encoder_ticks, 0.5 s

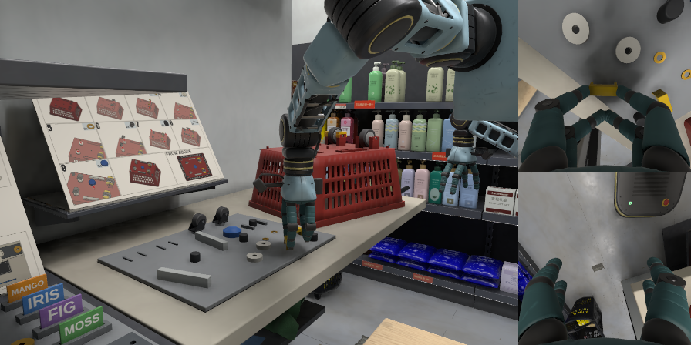R joints -11 15 7 125 18 -115 -87, 334 -301 47, 0 0 -100, 0 100 0, 112, tips 19 -66 131, 19 66 131, -19 66 131, -19 -66 131. L joints 83 111 -121 128 -113 59 -5, 241 425 39, 0 -1 -100, 89 -46 0, 30, tips 19 21 130, 19 -25 131, -19 -4 125, -19 5 125. Torso joints 742. Base. Camera -363 887 303, 84 -51 -17, -52 -85 0
1917,2218,2128,3476,2248,745,1062,112,19,-66,131,19,66,131,-19,66,131,-19,-66,131,2992,3308,668,3504,760,2721,1996,30,19,21,130,19,-25,131,-19,-4,125,-19,5,125,742,0,0,2048

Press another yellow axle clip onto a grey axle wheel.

1917,2218,2128,3476,2248,745,1062,112,19,-66,131,19,66,131,-19,66,131,-19,-66,131,3058,3201,849,3569,896,2935,1992,15,19,-6,118,19,18,107,-19,16,112,-19,-15,111,742,0,0,2048
